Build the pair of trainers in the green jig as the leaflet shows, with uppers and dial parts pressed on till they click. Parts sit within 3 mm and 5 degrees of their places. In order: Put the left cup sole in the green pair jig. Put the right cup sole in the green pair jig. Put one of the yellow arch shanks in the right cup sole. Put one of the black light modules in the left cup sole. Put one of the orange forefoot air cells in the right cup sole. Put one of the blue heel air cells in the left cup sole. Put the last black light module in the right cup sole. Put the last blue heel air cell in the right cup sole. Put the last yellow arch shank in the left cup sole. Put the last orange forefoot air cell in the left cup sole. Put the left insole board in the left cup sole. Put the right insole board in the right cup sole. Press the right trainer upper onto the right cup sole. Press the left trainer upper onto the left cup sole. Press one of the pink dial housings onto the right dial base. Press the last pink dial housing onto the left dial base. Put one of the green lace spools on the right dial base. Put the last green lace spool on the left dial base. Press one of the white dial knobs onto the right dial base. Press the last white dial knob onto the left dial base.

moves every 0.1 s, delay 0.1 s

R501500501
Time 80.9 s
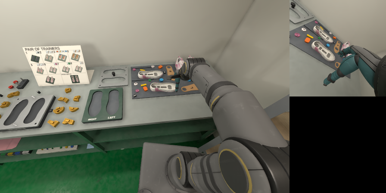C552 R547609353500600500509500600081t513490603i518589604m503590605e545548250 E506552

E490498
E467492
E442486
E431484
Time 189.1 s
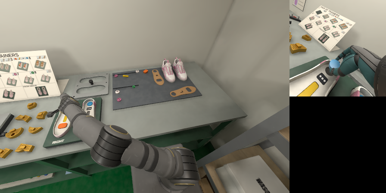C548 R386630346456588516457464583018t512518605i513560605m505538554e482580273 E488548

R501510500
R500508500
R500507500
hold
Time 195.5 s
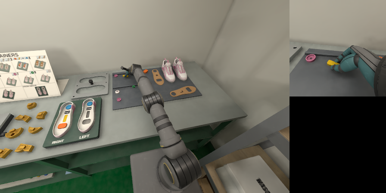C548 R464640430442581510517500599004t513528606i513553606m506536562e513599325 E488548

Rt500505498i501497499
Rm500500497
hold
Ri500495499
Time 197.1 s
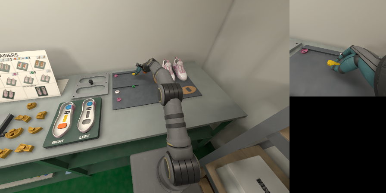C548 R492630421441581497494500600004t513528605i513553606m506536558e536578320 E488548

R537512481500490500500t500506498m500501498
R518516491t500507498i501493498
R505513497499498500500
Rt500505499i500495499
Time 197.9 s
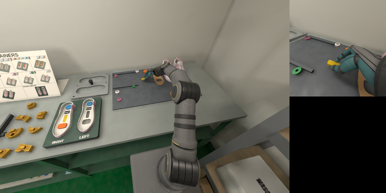C548 R504635415441580490482500598004t513528604i513553605m506537556e543578319 E488548

hold
hold
R500500499
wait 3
R500504500501499500500
R500508501
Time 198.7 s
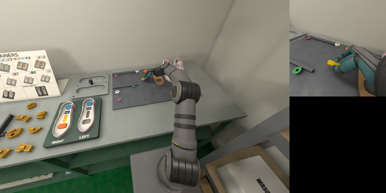C548 R504636414441580490482500598004t513528604i513553605m506537557e543577319 E488548

R500510501
R500509501e497503503
R500507500
R500506500
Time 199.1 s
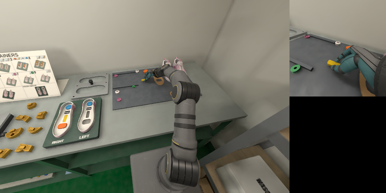C548 R504639415442580490481499598004t513528604i513553605m506537557e543579320 E488548

R500504500
Rt501503499i501497499
Rt500501500i500499500
Rt500499500i500501500
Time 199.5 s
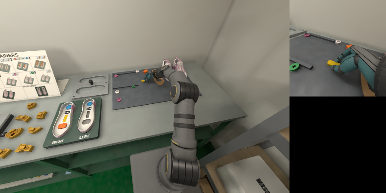C548 R503641415442580490481499598004t513528604i513553605m506537557e542579320 E488548

Rt500499500i500501500
Rt500498500i500502500
Rt500497500i500503500
hold
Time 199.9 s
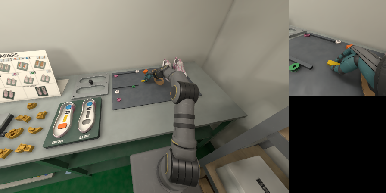C548 R503641415442580490481499598007t513526605i513555606m506537557e542579320 E488548

Ri500501500
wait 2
R501497500
R500492500500500499500t500499500
R499482501501500496500t500498500m500500502
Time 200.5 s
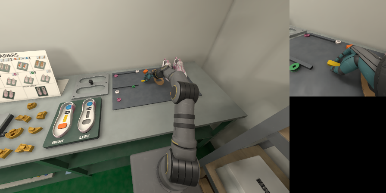C548 R503640415442580490481499598010t513524605i513557606m506537557e542579320 E488548

R497474502503500492500t500497500i500501500m500500504
R495475504506500484500
R494481504508500476500t500498500i500502500m499500503
R494487503507499471500
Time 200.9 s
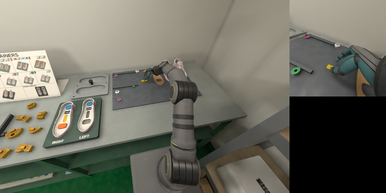C548 R503633415449586492481498598013t513522605i513557606m506536560e539576318 E488548

R495489500506499469500m500500502
R497496496503500470500t500499500
R499503494502500472500
R500510495501500481500
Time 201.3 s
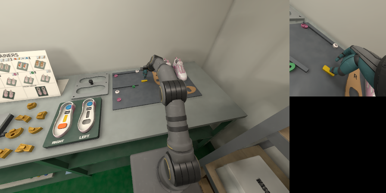C548 R502630416483599499479497598014t513521605i513559606m505536562e527572314 E488548

R501513498
R501511499
hold
hold
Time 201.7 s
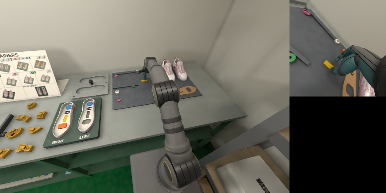C548 R503634415500600500479500598015t513520605i513559606m506536562e522573313 E488548

R500500500
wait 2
R500505500
R500511501
R501515501
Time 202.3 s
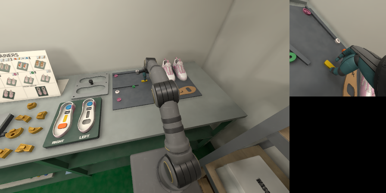C548 R503635415500600500479500598015t513520605i513559606m506536562e522573313 E488548

R501515501
R501510500
hold
hold
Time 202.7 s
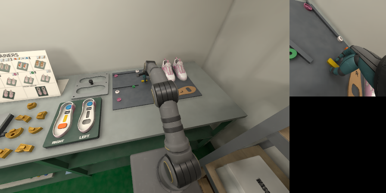C548 R503640415500600500479500598015t513520605i513559606m506536562e522574315 E488548

Rt500503500i500496500
Rt500505500i500494500
Rt500505500i500494500
Rt499505500i500493500
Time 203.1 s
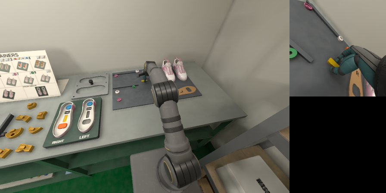C548 R503640415500600500479500598010t513523605i513555606m506536562e522574315 E488548

Rt500504500i501493500
Rt500504500i501493500
Rt501503499i501495498
Rt501507498i501492497m500500498
